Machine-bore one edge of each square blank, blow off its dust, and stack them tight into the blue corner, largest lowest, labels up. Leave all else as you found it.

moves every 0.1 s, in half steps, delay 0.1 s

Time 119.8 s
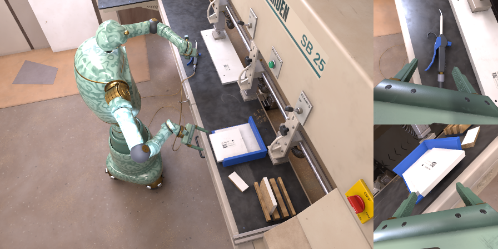C555 R509853478589543483471522407096e431797427 L490842641513582556597500477085e432796661

R489494509466502510500
R497498502488502503500
hold
hold
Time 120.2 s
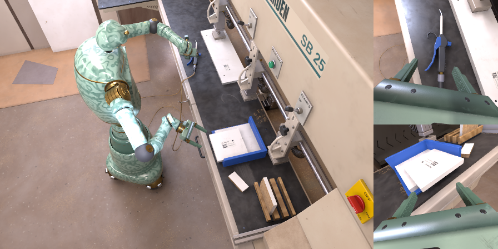C555 R507852480586544472469500405096e435803431 L490842641513582556597500477085e432796661

R533502503499500498500
R565506506
R578506508
R573504507
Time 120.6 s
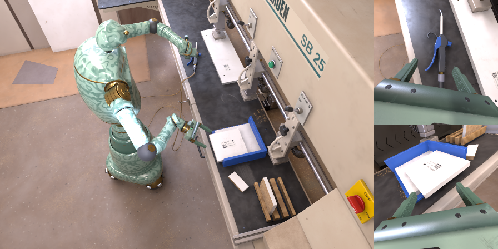C555 R516853481586543472469500405096e438805433 L490842641513582556597500477085e432796661

R565502506
R561500504
R560498505
R558498506
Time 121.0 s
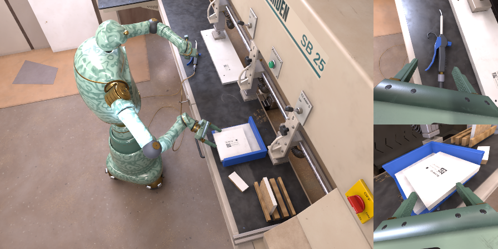C555 R531854482586543472469500405096e444809440 L490842641513582556597500477085e432796661

R553498505e524498520
R543498501
R536500501
R528500499
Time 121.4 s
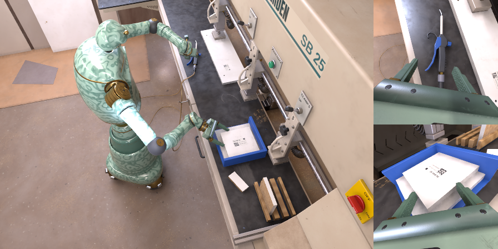C555 R541853483586543472469500405096e449809444 L490842641513582556597500477085e431796661

R518500498
hold
hold
hold
R480490513
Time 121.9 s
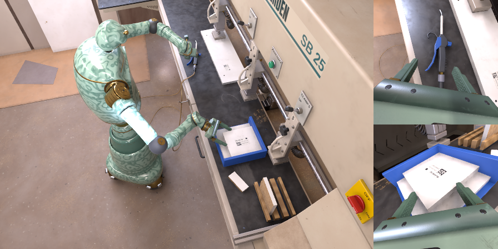C555 R542853483586543472469500405096e450809445 L490842641513582556597500477085e431796661

R462478526503500501500
R472466513513496509500
R496458486524492516497
R510454468532494520500
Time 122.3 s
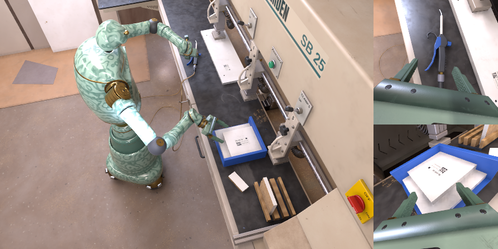C555 R538847485584550478471507404096e448805441 L490842641513582556597500477085e432796661

R513456464534498524500
R510452468536504527490
R507448470536510527480
R502446473536516527500
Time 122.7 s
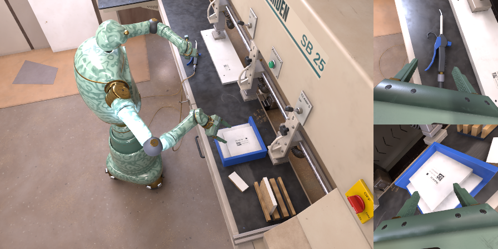C555 R541839479575565490468523408073e446797436 L490842641513582556597500477085e432796661

R499446475537520529490
R492444479537524529500
R487442482535528530493
R483438487534534528500
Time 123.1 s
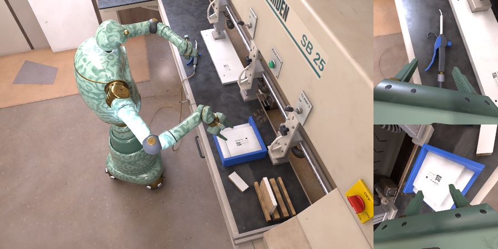C555 R540827473559580499449537422056e446790434 L490842641513582556597500477085e432796661

R478438490532540529500
R472438494531544528500
R469438496530548529500
R466440498529552527500
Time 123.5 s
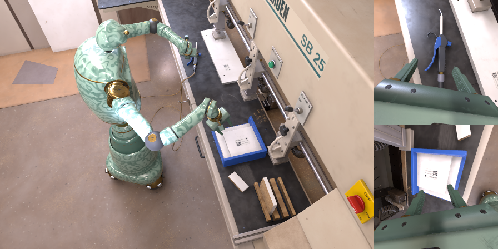C555 R535814471543590504422539451056e450785436 L490842641513582556597500477085e432796661

R466446498526550526500
R477466500515532517500
R491488501505514508500
R498500501
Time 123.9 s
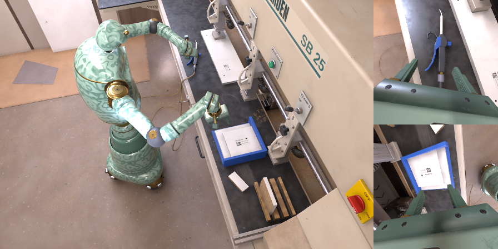C555 R530805471531595508407532480056e452779437 L490842641513582556597500477085e432796661

R500500500500500500500
hold
hold
hold
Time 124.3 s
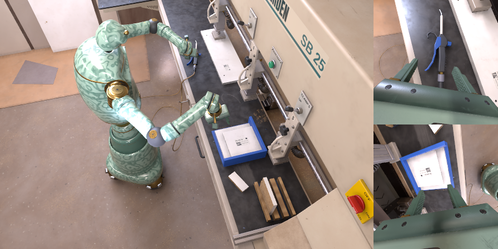C555 R530805471530595508407531481056e452779438 L490842641513582556597500477085e432796661

B501495500
B503487500
B506476500
B509467500
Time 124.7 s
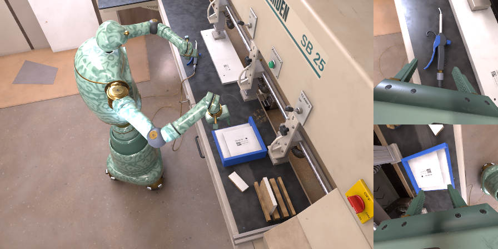C555 R531804468530595507407531481056e453779436 L492842638513582556597500477085e432796659

B511458500
B513451500
R499500498 B514444500
B515440500
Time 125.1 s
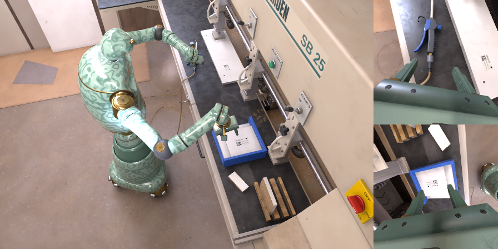C555 R540805451530595507407531481056e461779421 L501842621513582556597500477085e441796644

B516436500
B517434500
B517434500
B517435500
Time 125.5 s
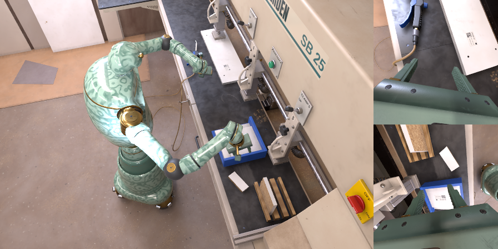C555 R553805427530595508407531481056e474779397 L514842596513582556597500477085e453796620

B516438500
B515443500
B513448500
B511456500
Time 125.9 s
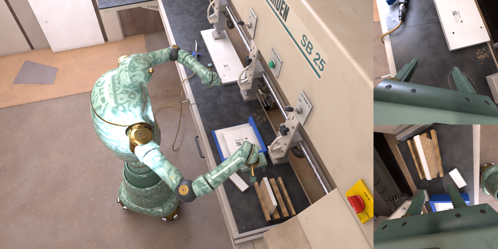C555 R567805401530595508407531481056e489779368 L527842571513582556597500477085e468796591

B509464500
B507473500
B505482500
B502492500
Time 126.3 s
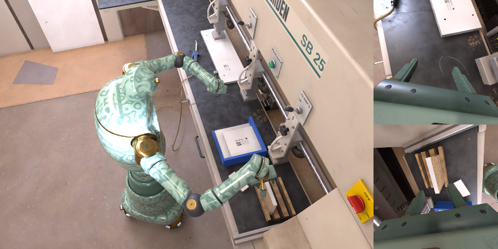C555 R573805390530595508407531481056e495779357 L533842560513582556597500477085e474796580

hold
hold
hold
hold
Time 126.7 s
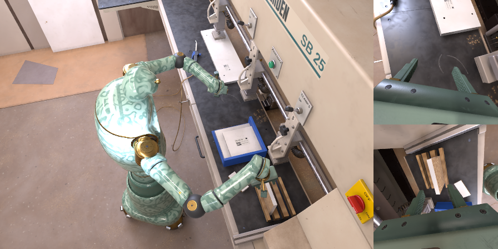C555 R573805390530595508407531481056e495779356 L533842560513582556597500477085e474796580

hold
hold
hold
R509520504496500512500
